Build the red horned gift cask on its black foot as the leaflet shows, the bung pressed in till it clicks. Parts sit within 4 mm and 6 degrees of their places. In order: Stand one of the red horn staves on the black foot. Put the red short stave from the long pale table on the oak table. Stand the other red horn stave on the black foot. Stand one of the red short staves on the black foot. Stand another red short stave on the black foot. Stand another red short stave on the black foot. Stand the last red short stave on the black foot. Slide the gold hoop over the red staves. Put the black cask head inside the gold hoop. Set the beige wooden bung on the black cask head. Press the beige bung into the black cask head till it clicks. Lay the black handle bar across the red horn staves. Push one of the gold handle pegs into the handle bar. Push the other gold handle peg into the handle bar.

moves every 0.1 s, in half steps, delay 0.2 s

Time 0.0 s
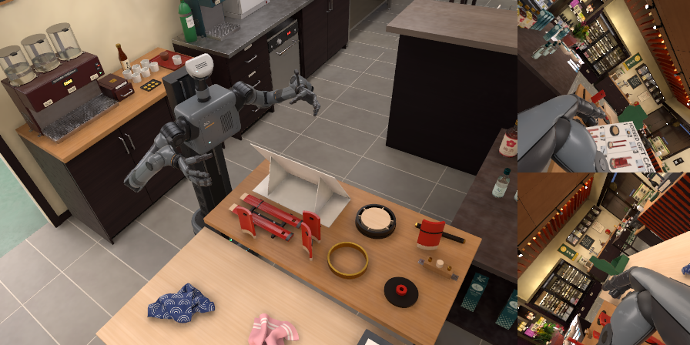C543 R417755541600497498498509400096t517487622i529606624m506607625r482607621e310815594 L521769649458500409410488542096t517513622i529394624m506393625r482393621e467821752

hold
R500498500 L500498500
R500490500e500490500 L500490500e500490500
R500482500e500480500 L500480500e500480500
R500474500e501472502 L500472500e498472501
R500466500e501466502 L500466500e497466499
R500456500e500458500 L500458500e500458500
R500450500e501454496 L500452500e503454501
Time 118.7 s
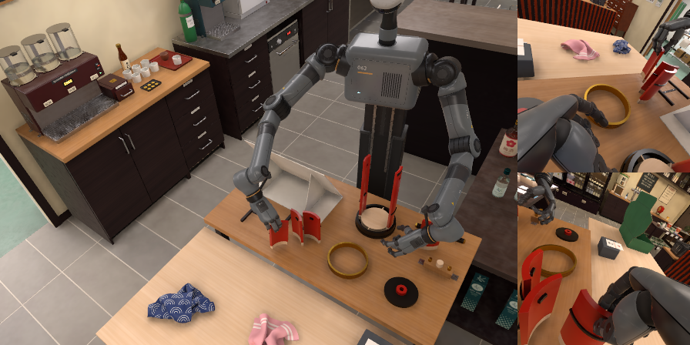C543 R479795492516598507545499411004t517537623i524558625m506558624r487541558e489728589 L587810480469559574576468557039t517494624i527413625m506464600r484412621e661756535

R527438492504506545500
R533432492494500548500e476464522
R537426492485492547500
R540424494478480536500
R542426495475470527500
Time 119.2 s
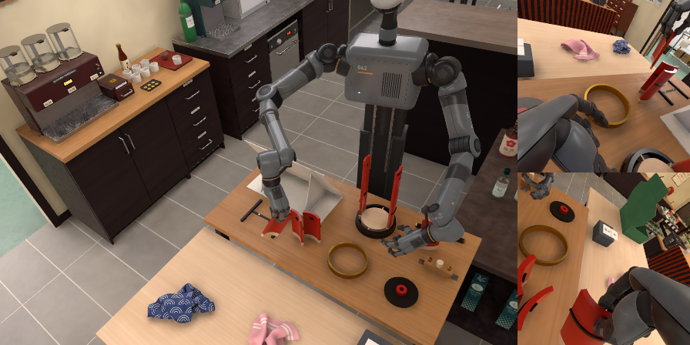C543 R484776490477597508538517409004t517537623i524558625m506558624r487542556e482720596 L587810480469559574576468557039t517494624i527413625m506464600r484412621e661756535

R541430498475462514500
R540436500478456503500
R536446501483454493500
R534454500489454485500
R532460501493454479500
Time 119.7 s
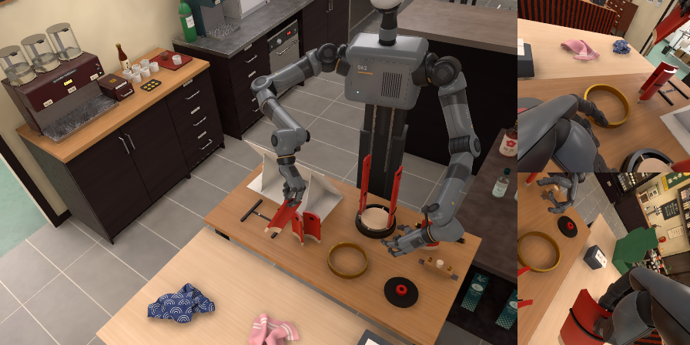C543 R494758488462590479560506421004t517537623i524558625m506558624r487542556e478715604 L587810480469559574576468557039t517494624i527413625m506464600r484412621e661756535

R532466502499454475500
R533474504504454472500
R533480504507454470500
R535488506511456469500
R538494507513458469500
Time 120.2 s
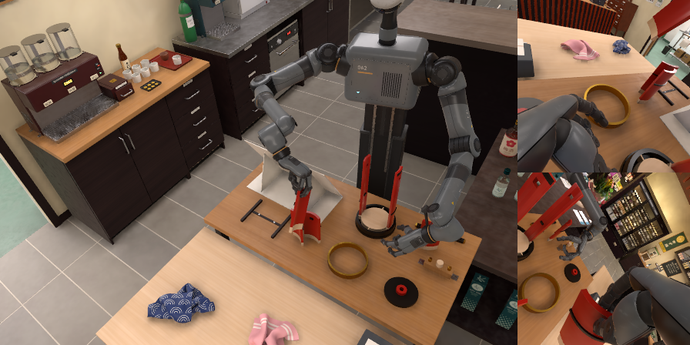C543 R506748489497593464589487457004t517537623i524558625m506558624r487542556e477712604 L587810480469560574576468557039t517494624i527413625m506464600r484412621e661756535

R539504511516458470500
R540510513516456472500
R543520516517456474500
R546530521518456478500
R550546526519454479500
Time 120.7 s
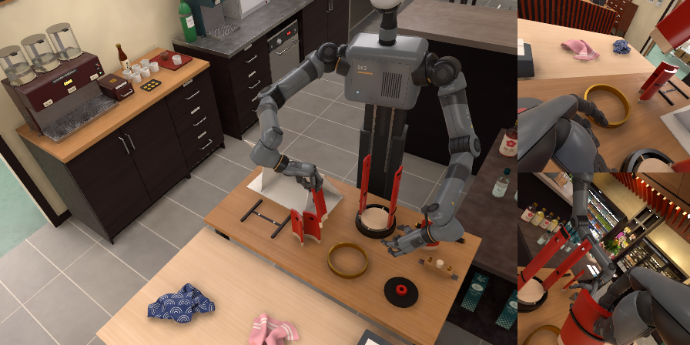C543 R517749493533593483594465493004t517537623i524558625m506558624r487542556e485716589 L587810480469560574576468557039t517494624i527413625m506464600r484412621e661756535

R556558531516454484500e558508438
R563570535512454492500
R566578538506454500500
R569582539500460508500
R568578535496468514500
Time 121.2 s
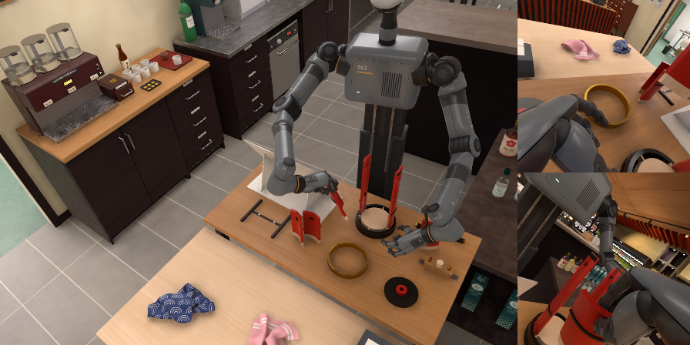C543 R531762501546588511585452523004t517537623i524558625m506558624r487542556e499720572 L587810480469560574576468557039t517494624i527413625m506464600r484412621e661756535

R564568530493476519500t506529487i499482492r500501500
R560556523491484524500
R556544518489492524500e493512513
R550532512490498522500
R529516506493500513500
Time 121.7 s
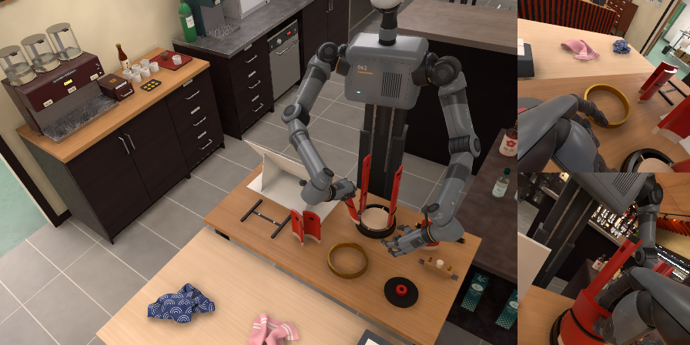C543 R550784510526595518582469549004t517537623i524558625m506558624r486543556e507728571 L587810480469559574576468557039t517494624i527413625m506464600r484412621e661756535

R509504501
hold
R498500501500500500500
R500500500
R511500501505496490500
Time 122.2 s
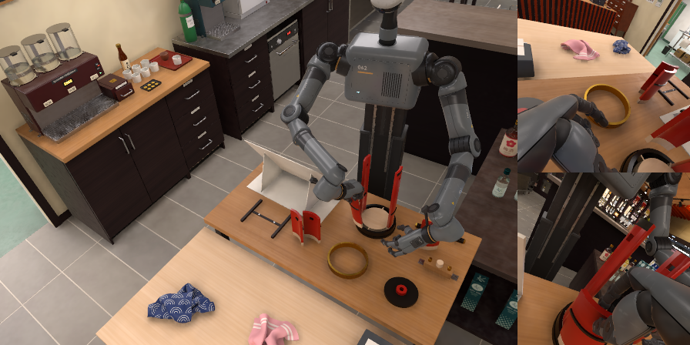C543 R555787511518597514584477550004t517537623i524558625m506558624r486543556e506729572 L587810480469559574576468557039t517494624i527413625m506464600r484412621e661756535

R522502504507494483500
R518508503505496488500
R504514501
R498516501
R499516503500502500500
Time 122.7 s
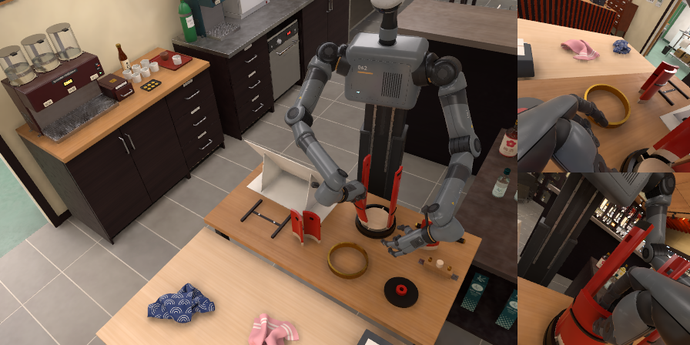C543 R558788511525595518580469551004t517537623i524558625m506558624r486543556e510731570 L587810480469559574576468557039t517494624i527413625m506464600r484412621e661756535

R495510510500510500500
R492504515501518502500
R504502505505514509500
R518502492509504516500
R530502482510498518500
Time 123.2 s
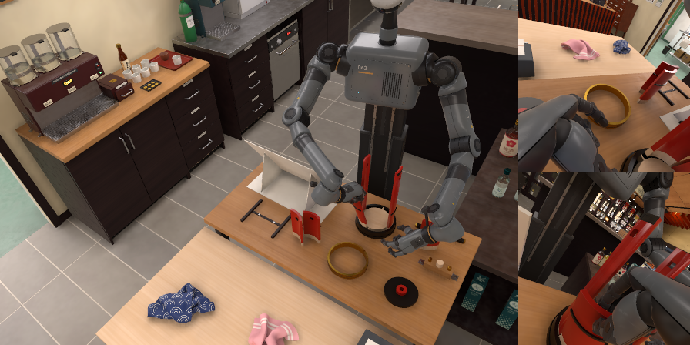C543 R557792513525595517585470544004t517537623i524558625m506557624r486543556e507733574 L587810480469559574576468557039t517494624i527413625m506464600r484412621e661756535

R532506482510498520500
R530506489506498519500
R525504494501498516500
R520504502498498513500
R516502503495498512500
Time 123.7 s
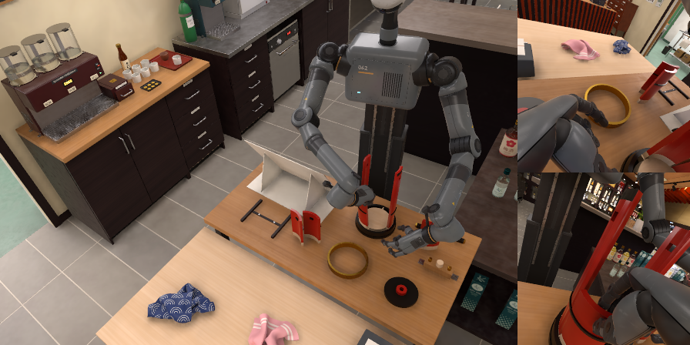C543 R564793510509596525588481543004t517537623i524558625m506557624r486543556e516730566 L588810480469559574576468557039t517494624i527413625m506464600r484412621e661756535

R511506503495496506500
R506508500498496501500
R502506499498498501500
hold
hold
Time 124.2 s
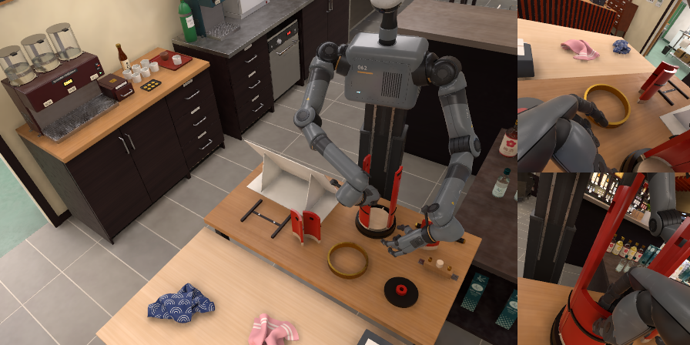C543 R567795510502597523588487546004t517537623i524558625m506557624r486543556e518730565 L587810480469559574576468557039t517494624i527413625m506464600r484412621e661756535

hold
R501504502
R503508501500498500500
R503510501e506496492
R502508499499498503500
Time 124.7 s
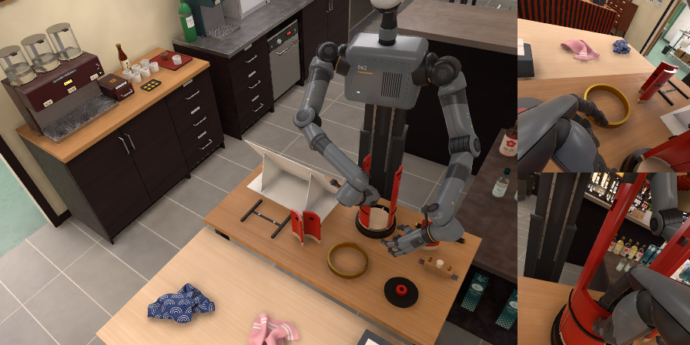C543 R567795511502597523588488546004t517537623i524558625m506557624r486543556e518730565 L587810480469560574576468557039t517494624i527413625m506464600r484412621e661756535

R500504500
hold
R499504503
hold
R498504501500500500500t503522491i499486495m500488494 L500496500
Rt501508497i500495498m500496498 L500474500
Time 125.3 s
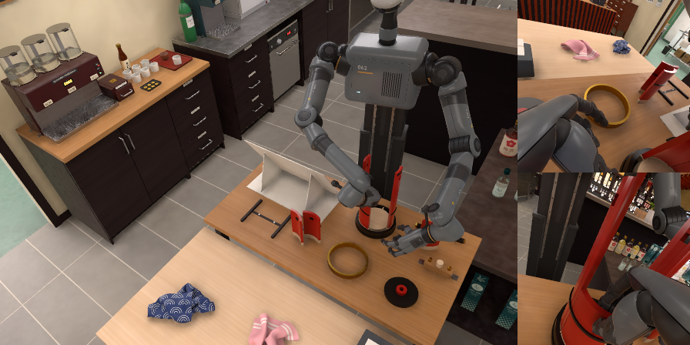C543 R568796510500597522587489547004t517537623i524558625m506557624r486543556e519730564 L587810480469560574576468557039t517494624i527413625m506464600r484412621e661756535

Rt500499500i500501500m500501500 L500448500
Rt500499500i500501500 L501434502
Rt500499500i500502500m500502500 L501428502
R501502502t500498500i500503500m500502500 L501426502
R501500502t500495500i501506500m500506500r500499502 L500428500
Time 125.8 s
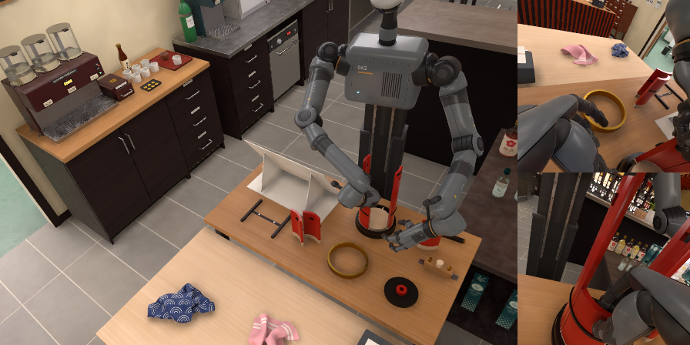C543 R567797510500597523587489547007t517535623i525559625m506558625r486543556e519730564 L587802480469560574576469557039t517494624i527413625m506464600r484412621e664756536

R500486500t500489500i501513500m500511500r500499505 L500432500
R500468500t500490500r500499505 L500440500
R500454500i501506500r500499505 L498464501
R500446500i500501500r500499505
R499434498i500499500r500499504
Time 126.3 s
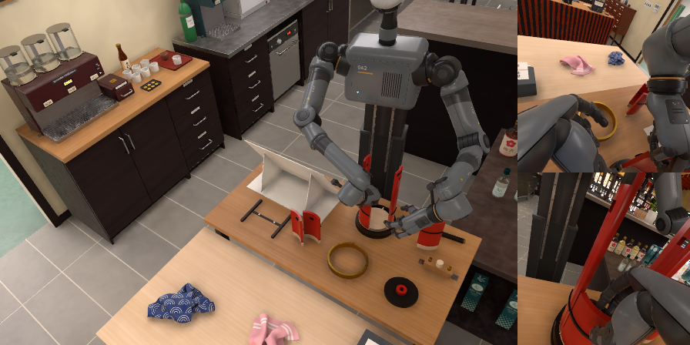C543 R568794511500597522587489547028t517525623i526570625m506569624r487542560e517729565 L587782480469560574576469557039t517494624i527413625m506464600r484412621e668753534

R499424498r500499503
R499412498502500499500e478466496
R502402499e479460494
R500400500e483458493
R500404500
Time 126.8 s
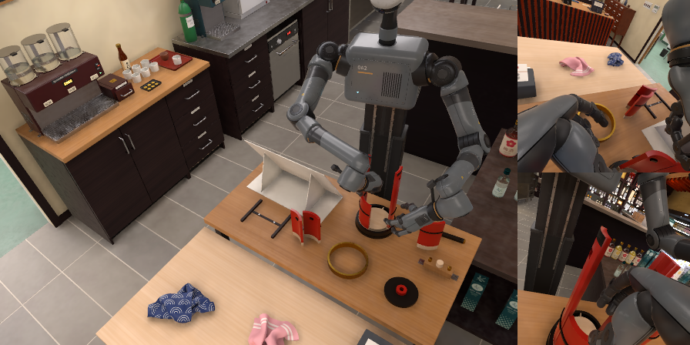C543 R568777510500597522587489547032t517522623i526571625m506571625r487540566e511723565 L587780480469559574576468557039t517494624i527413625m506464600r484412621e668753534

R500410500
R500418500
R500426500
R500438500
R500464500
